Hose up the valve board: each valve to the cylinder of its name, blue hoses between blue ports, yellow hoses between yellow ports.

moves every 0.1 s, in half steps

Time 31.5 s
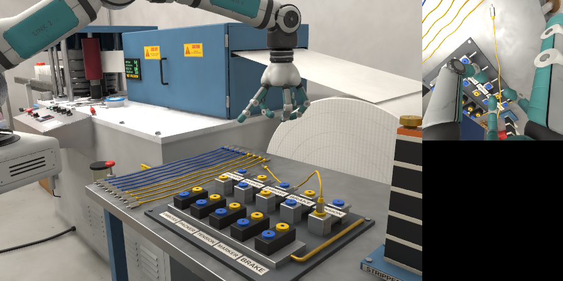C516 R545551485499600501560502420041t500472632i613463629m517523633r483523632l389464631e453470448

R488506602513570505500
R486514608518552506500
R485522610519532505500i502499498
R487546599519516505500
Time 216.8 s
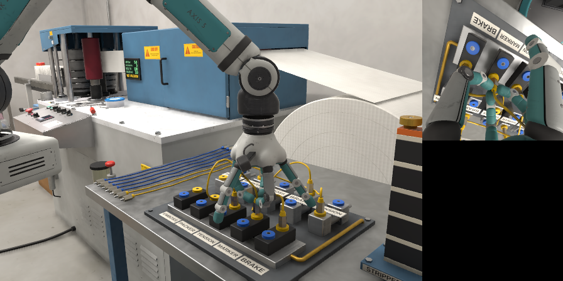C516 R522579412500600500475500597010t500489631i590471645m510511632r490508630l401468641e443453418

R498508501i499500500m489489489
R497512499
R496518500
R496522500
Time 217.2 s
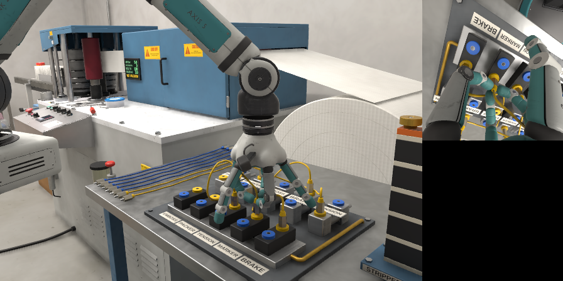C516 R522580412500600500475500597010t500488631i589471645m510511632r489507629l401468641e443453418

R496526500
R496528500
R496530500
Rr508500498
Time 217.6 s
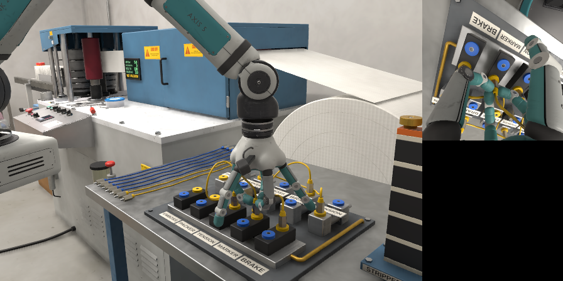C516 R522581412500600500475500597007t500491628i589471645m509514632r492500624l401468641e444454418

hold
hold
hold
R496510502
R498502501
